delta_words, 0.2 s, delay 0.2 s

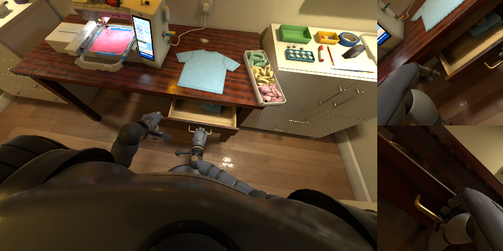R 58 769 301, 11 83 55, 14 -56 82, 0, tips 15 47 122, 19 57 124, 4 57 124, -12 61 121, -28 60 109. L -141 568 245, 0 100 1, -19 1 -98, 96, tips 15 12 123, 21 -106 124, 4 -106 125, -13 -107 122, -28 -104 102. Base. Camera 802, 0 91 42, 100 0 0

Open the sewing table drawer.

R left 9 up 2 near 44 tipleft 1t504526485i500483493m501495497r500496499l501497499 L near 1i500500500 B500500500
